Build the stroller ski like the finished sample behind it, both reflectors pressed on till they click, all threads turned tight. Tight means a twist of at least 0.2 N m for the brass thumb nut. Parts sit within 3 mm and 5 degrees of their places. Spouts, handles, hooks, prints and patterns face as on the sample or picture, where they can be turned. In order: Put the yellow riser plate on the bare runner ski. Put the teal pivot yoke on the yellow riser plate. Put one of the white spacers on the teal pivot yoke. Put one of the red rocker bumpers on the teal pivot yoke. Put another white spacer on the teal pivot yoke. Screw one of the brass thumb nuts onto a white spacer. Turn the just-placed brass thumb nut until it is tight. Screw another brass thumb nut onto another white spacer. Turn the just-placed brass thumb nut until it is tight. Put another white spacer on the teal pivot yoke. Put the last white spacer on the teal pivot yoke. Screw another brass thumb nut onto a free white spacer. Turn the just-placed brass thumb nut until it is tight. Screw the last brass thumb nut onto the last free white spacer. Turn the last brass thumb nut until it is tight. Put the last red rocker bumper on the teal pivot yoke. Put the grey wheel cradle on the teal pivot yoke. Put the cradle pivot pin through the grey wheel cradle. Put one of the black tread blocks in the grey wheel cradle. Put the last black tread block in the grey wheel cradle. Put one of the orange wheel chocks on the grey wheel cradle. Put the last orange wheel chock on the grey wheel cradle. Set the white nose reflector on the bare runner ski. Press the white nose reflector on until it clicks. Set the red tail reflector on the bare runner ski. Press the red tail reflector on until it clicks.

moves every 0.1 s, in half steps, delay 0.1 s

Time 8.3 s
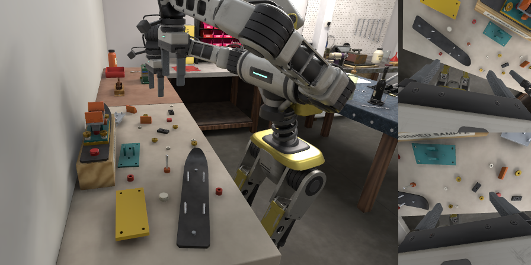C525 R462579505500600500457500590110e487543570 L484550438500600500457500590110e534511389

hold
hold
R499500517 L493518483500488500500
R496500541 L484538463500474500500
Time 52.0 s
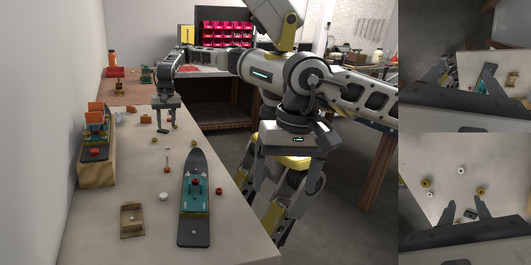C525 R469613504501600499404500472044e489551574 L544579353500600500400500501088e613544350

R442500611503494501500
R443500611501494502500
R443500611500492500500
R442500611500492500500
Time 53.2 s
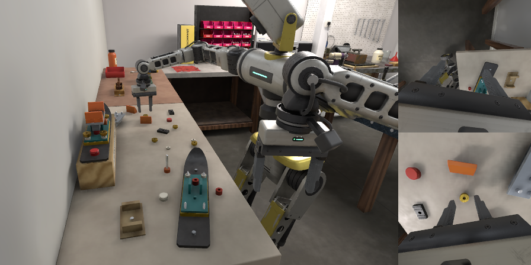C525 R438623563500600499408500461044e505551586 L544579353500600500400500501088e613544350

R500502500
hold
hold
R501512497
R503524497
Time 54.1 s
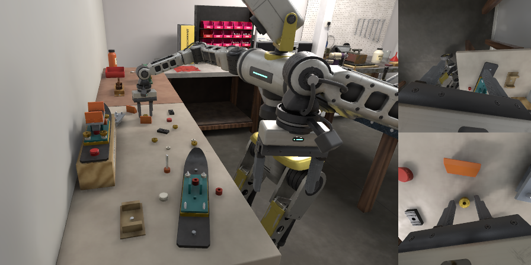C525 R439629563500600500408500461044e504552585 L544579353500600500400500501088e613544350

hold
hold
R500500500500500500460
R500500500500500500460
R500500500500500500476
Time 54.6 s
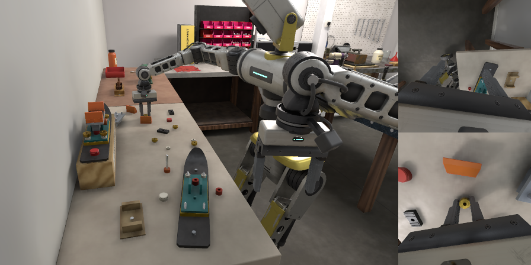C525 R439629563500600500408500461024e504552585 L544579353500600500400500501088e613544350

hold
R500490500
R500474500
R506452487501492502500
R516430465501480502500
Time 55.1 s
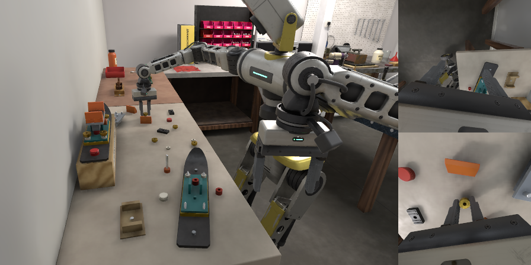C525 R439624562500600500409500459024e505551586 L543579353500600500400500501088e613544350

R526432439500466500500
R535456415499452498500
R543480400499444498500
R547492392500442500500
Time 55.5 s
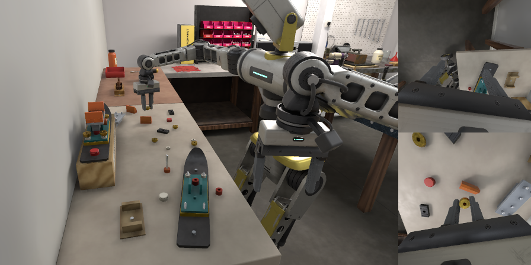C525 R447614545500600500427500432024e506550586 L544579353500600500400500501088e613544350

R547498392500440500500
R548502394500440500500
R546502395499440498500
R546500395499440498500e447506460
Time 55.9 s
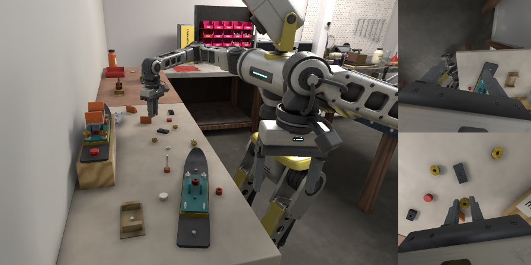C525 R457614522499600500463500407024e498552581 L544579353500600500400500501088e612544350

R545500393500440500500
R545500393500442500500
R548500394499442498500
R548500394497440499500
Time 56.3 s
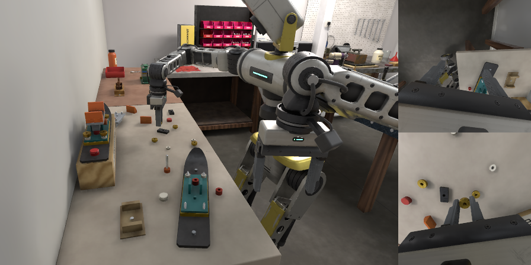C525 R467614500500600500507500400024e485554569 L544579353500600500400500501088e612544350

R548500394498440501500
R548500394500440500500e445508402
R546500395500440500500e452504396
R545500393498442501500e460506391
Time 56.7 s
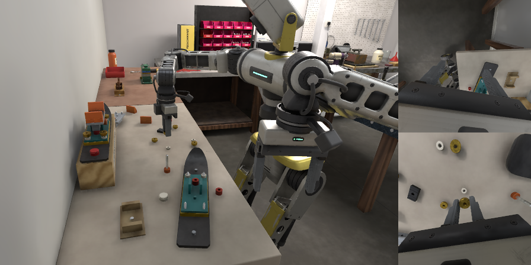C525 R477614477500600500550500414024e474556549 L544579353500600500400500501088e612544350

R546500395498442501500e470506388
R546498395500440500500e479504383
R548498394499440498500e488504386
R548500394499442498500e498502385
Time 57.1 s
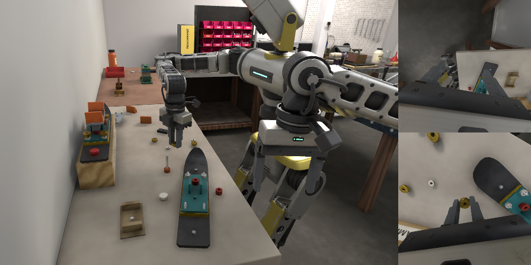C525 R487614454500600500583500444024e469557524 L544579353500600500400500501088e613544350

R546500395498442501500
R543500400498444501500
R535500419498454501500
R523500446498470501500
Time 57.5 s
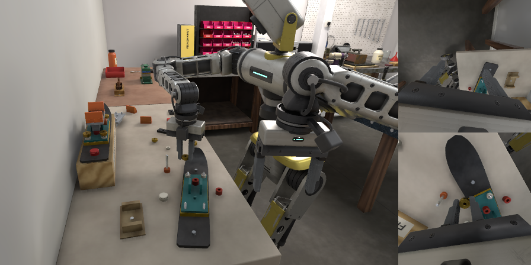C525 R496614433500600500598500481024e472557501 L544579353500600500400500501088e613544350

R512500473498484501500
hold
hold
hold
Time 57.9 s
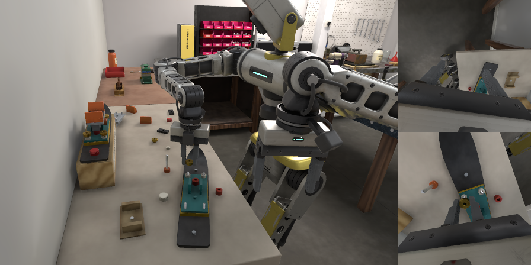C525 R498614430500600499599500488024e473557498 L544579353500600500400500501088e613544350

hold
R499498496502486499500
R496500495502472499500
R496506493500460500500
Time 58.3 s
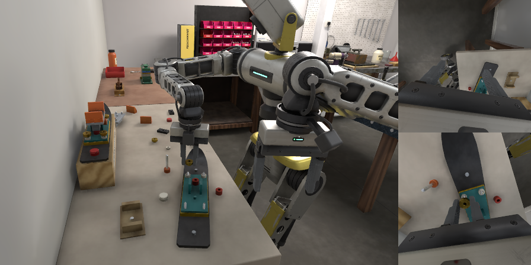C525 R497614429500600500600500498024e473557497 L544579353500600500400500501088e613544350

R496512493500456500500
R498518494501468502500
R499522496500486500500
R499524498500496500500
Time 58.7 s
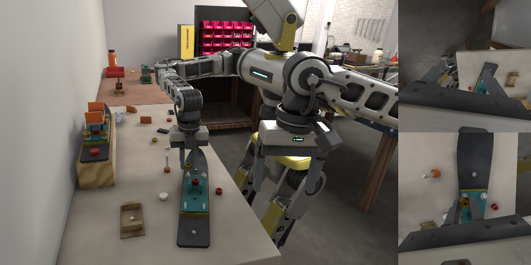C525 R497617428500600500598500521024e474559496 L544579353500600500400500501088e613544350

R500524500
R500516500
R500506500500506500500
R500502500500538500500
